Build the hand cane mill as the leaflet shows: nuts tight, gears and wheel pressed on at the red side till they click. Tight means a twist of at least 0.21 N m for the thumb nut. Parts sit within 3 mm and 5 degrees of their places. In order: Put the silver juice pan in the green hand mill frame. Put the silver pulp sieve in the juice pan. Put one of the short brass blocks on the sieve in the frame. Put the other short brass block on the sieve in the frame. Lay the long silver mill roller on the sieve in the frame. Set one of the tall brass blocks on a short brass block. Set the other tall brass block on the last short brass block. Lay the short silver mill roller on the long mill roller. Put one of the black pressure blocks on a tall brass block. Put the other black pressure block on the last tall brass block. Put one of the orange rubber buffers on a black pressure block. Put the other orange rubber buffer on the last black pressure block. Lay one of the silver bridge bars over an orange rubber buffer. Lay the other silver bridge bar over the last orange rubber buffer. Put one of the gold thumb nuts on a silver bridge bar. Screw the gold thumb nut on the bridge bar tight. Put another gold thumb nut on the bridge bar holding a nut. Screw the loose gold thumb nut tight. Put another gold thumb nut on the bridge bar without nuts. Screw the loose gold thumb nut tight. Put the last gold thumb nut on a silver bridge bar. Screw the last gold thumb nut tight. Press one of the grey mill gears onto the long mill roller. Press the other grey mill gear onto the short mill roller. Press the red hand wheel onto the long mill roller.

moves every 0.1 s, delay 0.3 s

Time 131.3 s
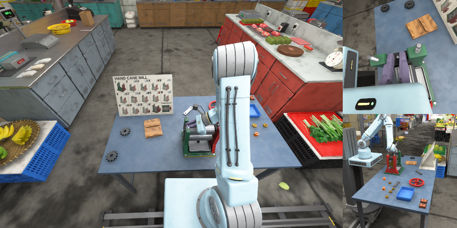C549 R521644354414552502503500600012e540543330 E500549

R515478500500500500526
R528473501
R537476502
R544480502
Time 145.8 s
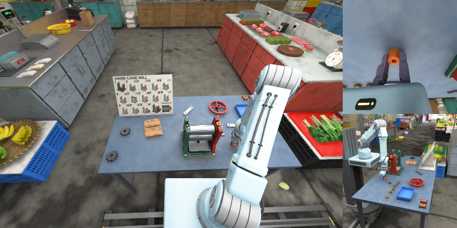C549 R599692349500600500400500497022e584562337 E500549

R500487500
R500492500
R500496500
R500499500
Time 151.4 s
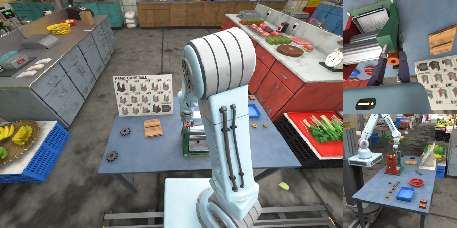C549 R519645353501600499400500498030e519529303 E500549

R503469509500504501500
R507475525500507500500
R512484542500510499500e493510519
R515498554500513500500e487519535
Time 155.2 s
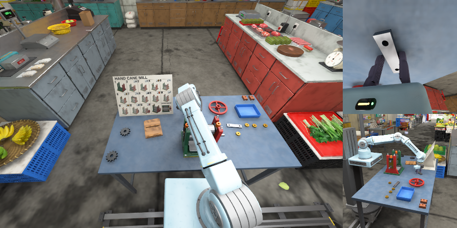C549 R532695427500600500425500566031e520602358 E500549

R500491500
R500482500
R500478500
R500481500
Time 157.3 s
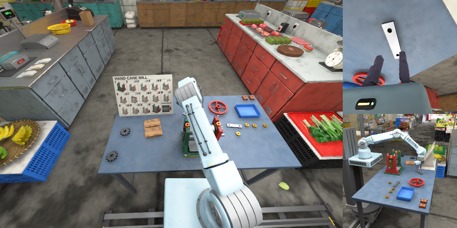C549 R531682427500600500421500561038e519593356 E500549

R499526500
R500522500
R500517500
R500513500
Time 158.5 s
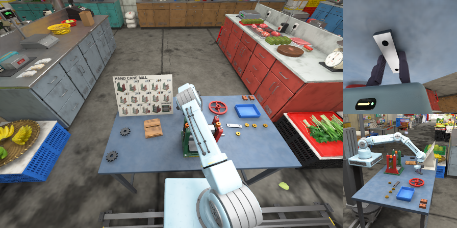C549 R531695427500600500420500561026e520602358 E500549

R500497500
R500488500
R500480501
R500478500
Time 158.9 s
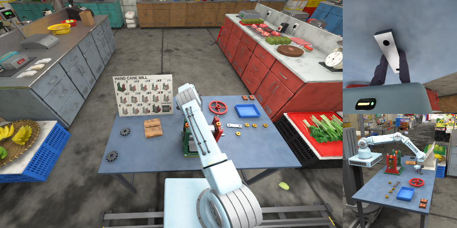C549 R531695427500600500420500561025e520601358 E500549

R500483500
R500487500
R500493500
hold
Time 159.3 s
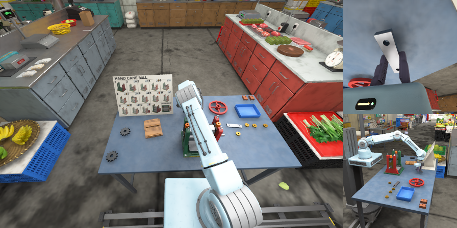C549 R531688427500600500420500561025e520597357 E500549

hold
hold
R500488494500499499500
R501474487500497499500
R501460479500494500500e492457483
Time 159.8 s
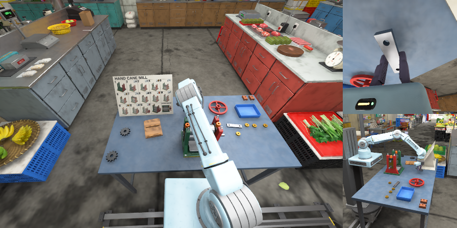C549 R531685427500600500420500561025e520595356 E500549

R501454474500491500500
R500449469500490500500
R500447465499489500500
R499449463499488500500
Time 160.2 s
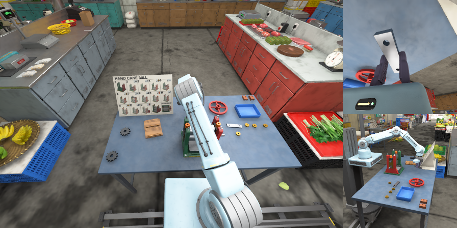C549 R531676422500600500418500557025e518584352 E500549

R497450462499487500500
R495451459499487500500
R494454456499487500500
R492460453499487500500
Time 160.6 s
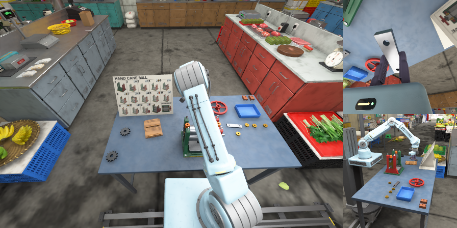C549 R531654408500600501410500543025e517560339 E500549

R489463450500487500500
R487467447500487499500e505465447
R486473445499488499500e507470448
R485481444499489500500e512474450
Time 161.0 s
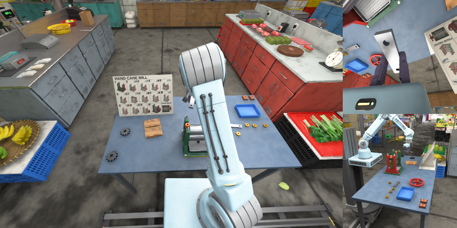C549 R528635389500600500403500524025e519540320 E500549

R486491445499490500500
R489508457499492500500
R493523475500494500500
R496525489500496500500
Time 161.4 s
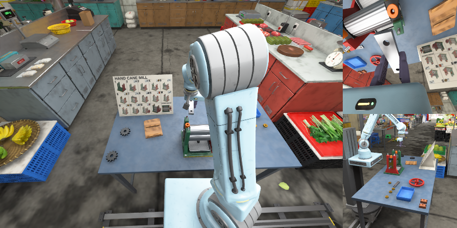C549 R522623366500600501400500507025e523526298 E500549

R498516496
R500508499
hold
hold
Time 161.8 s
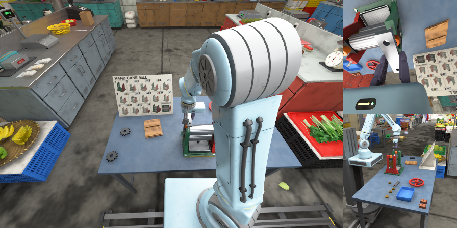C549 R519630353500600500400500497025e524524292 E500549

hold
hold
R500504499500501500500
R500508499
R500509499499501500500
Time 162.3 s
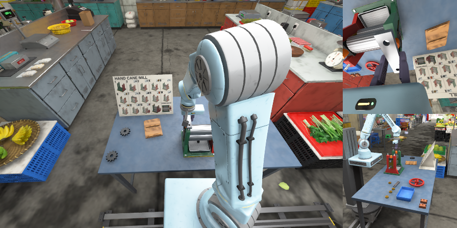C549 R519632353500600500400500497025e523524294 E500549

R500509500
R500509500
R500508500
R500508499
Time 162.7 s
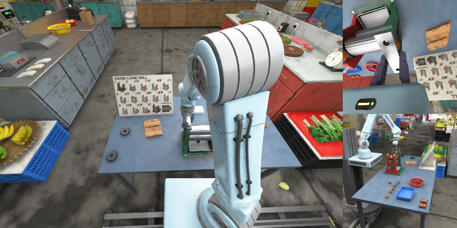C549 R519635353500600500400500498025e522525296 E500549

R500507500
hold
R500500500
hold
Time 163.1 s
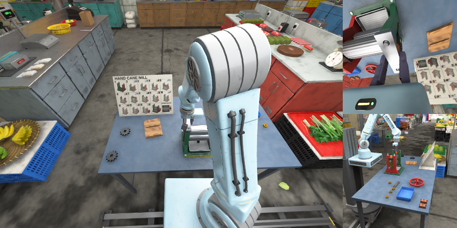C549 R519639353500600500400500498025e521527298 E500549

hold
R500500500500500500515
R500500500500500500508
hold
hold
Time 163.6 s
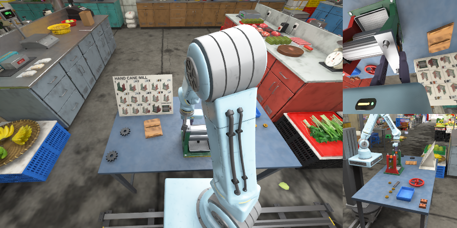C549 R519640353500600500400500498025e520527299 E500549

hold
hold
R499500500
hold
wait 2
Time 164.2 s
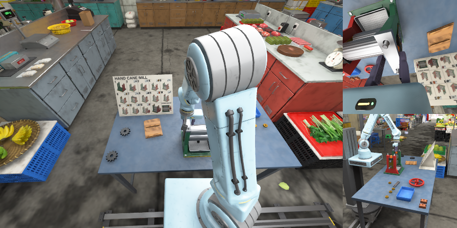C549 R519640353500600500400500498034e520527299 E500549

R500488500
R501475500500500500504
R504467500500498500500
R509467503500494500500
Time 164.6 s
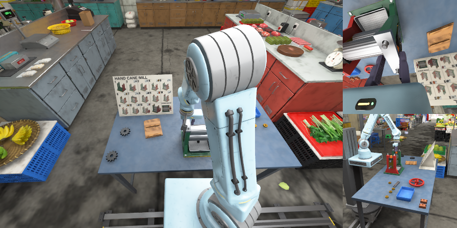C549 R518640353500600499400500498034e520527299 E500549

R525472509500490500500
R543480514500486500500
R554492518500484500500
R558501519500482500500
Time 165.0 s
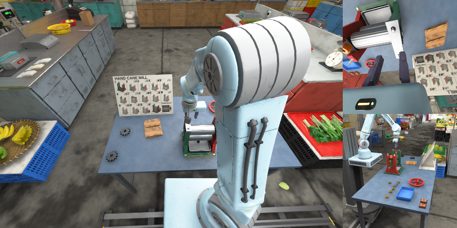C549 R522626354500600500400500492038e526523292 E500549

R559508519500481499500e512508526
R558511519500480499500
R558513519500479499500
R559513519500478500500
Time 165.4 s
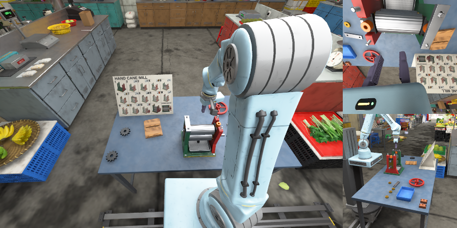C549 R545623361499600500405499468038e534523295 E500549

R559515519500478500500
R557517518501478500500
R555522518501478500500
R554526517500478499500
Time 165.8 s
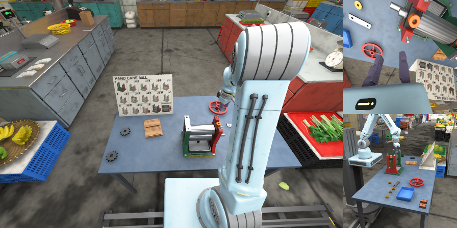C549 R570629369500600499420499440038e542528308 E500549

R551532517500479499500
R546537516501479500500e536530528
R540544513501480500500
R534550512500480500500
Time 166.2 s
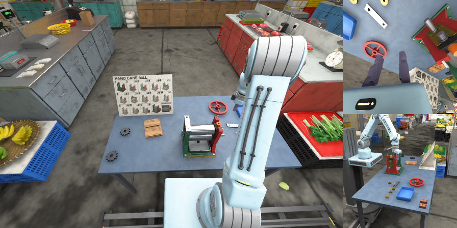C549 R594639377500600499444500417038e557536321 E500549

R526555510500482500500
R518557507501483500500
R509551504501486499500
R504541502501490499500
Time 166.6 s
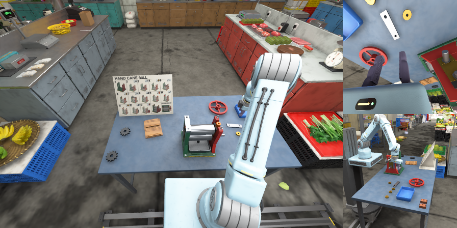C549 R611658382500600499471499404038e573550332 E500549

R500529502501494500500
R500518501
R499508500
R499503500
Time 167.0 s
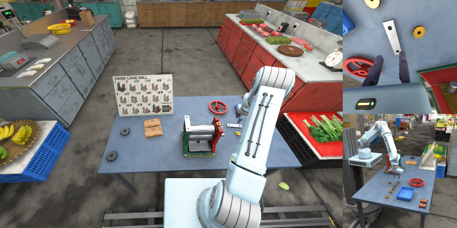C549 R615678383500600500488500401038e584564339 E500549

hold
hold
hold
R500511500499500500500
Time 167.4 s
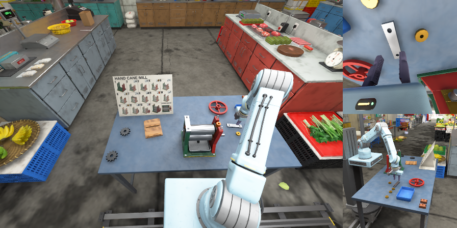C549 R615682383500600500489500401038e585568340 E500549

R500522500e500517510
R499526501
R499522501
R501517500
R501512500
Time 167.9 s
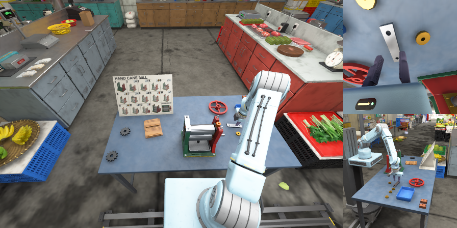C549 R615687383500600499489499401038e585571342 E500549

R500507500
R499502500
hold
hold
